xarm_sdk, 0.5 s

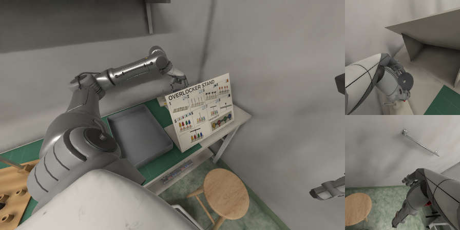R 349 -161 323, 0 0 -100, 54 -84 0, 104, tips 9 -10 133, 25 112 135, 7 113 135, -11 113 131. L 619 405 163, 0 0 -100, -78 62 0, 50, tips 13 -17 134, 25 -84 135, 7 -81 135, -11 -46 60. Base. Camera 119 53 553, 56 45 -70, 62 -78 0
right.set_servo_cartesian([349.2, -161.1, 322.7, 179.9, -0.1, 32.6])
right.set_gripper_position(850)
right.move_thumb(8.8, -10.0, 133.1)
right.move_index(24.9, 112.3, 134.9)
right.move_middle(6.5, 112.7, 135.3)
right.move_ring(-11.4, 113.1, 131.3)
left.set_servo_cartesian([618.5, 405.2, 162.9, -179.8, 0.1, -128.6])
left.set_gripper_position(408)
left.move_thumb(13.0, -16.7, 133.8)
left.move_index(25.2, -83.8, 135.2)
left.move_middle(6.6, -81.5, 135.2)
left.move_ring(-10.9, -46.2, 60.1)
base.move(0.0, 0.0, 0.0)

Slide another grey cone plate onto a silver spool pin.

right.set_servo_cartesian([348.8, -161.1, 322.9, 179.9, -0.1, 32.7])
right.move_thumb(8.8, -9.9, 133.1)
right.move_index(24.9, 112.2, 134.9)
right.move_middle(6.5, 112.7, 135.4)
right.move_ring(-11.4, 113.0, 131.4)
left.set_servo_cartesian([628.8, 408.0, 175.0, -179.8, 0.0, -127.7])
left.set_gripper_position(288)
left.move_thumb(11.1, -31.8, 131.7)
left.move_index(25.0, -77.8, 134.5)
left.move_middle(7.6, -73.5, 133.2)
left.move_ring(-10.8, -45.5, 60.6)
base.move(0.1, 0.0, 0.0)
